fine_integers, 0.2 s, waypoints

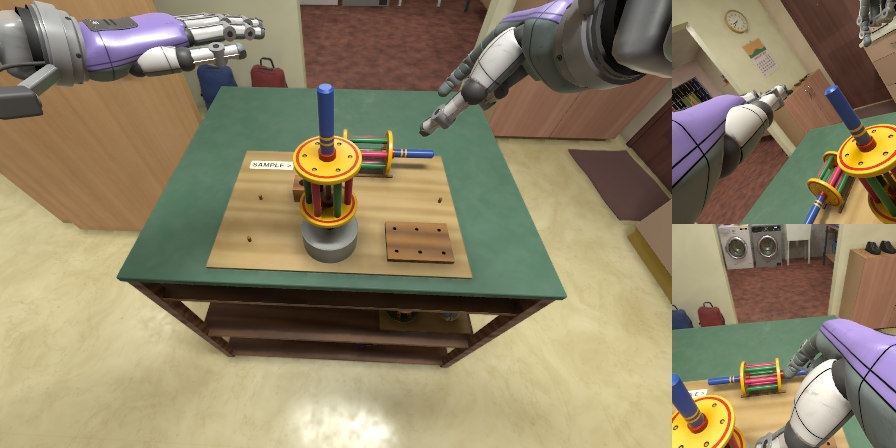R 461 -98 373, 21 53 -82, 93 -37 0, 44, tips 15 6 125, 15 87 126, 6 44 74, -10 40 66. L 505 179 342, 33 -33 -88, -62 63 -47, 30, tips 55 -104 75, 27 -144 96, 4 -153 102, -18 -145 97. Base. Head 3 53. Camera 158 4 549, 60 3 -80, 5 -100 0
46078,-9755,37295,-22495,-15220,-7070,4389,1521,630,12476,1507,8659,12557,648,4378,7433,-989,4028,6566,50474,17880,34218,-10943,26625,-6630,2957,5517,-10400,7454,2667,-14370,9648,414,-15344,10204,-1756,-14512,9745,0,0,0,513,9315

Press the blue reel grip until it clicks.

done
